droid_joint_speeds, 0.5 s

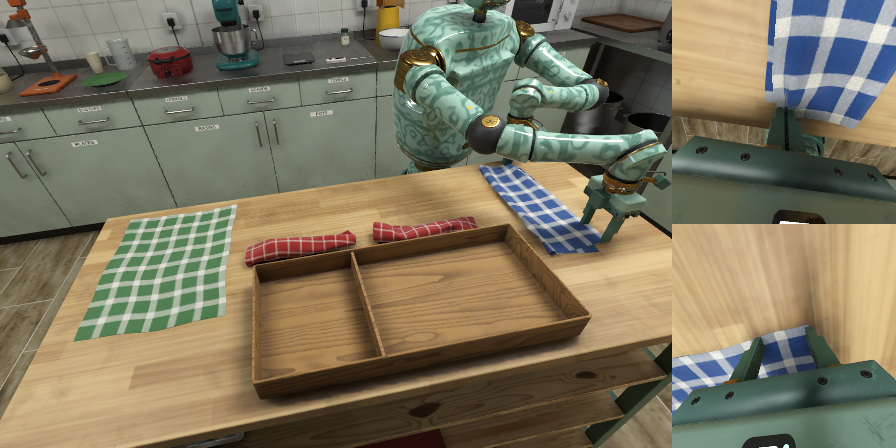R joints 88 15 -69 52 107 -114 7, 657 -159 14, 0 2 -100, 90 -44 -1, 58. L joints 81 6 -84 117 117 -128 -55, 332 -31 14, 0 0 -100, -48 -88 0, 2. Torso joints 227. Base. Camera 837 -1034 606, -65 43 -63, 59 81 -6

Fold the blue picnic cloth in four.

[-0.02, 0.00, 0.00, -0.01, -0.03, 0.02, -0.02, 0.47, 0.00, 0.00, 0.00, 0.00, 0.00, 0.00, 0.00, 1.00, 0.000, 0.000, 0.000, 0.000]
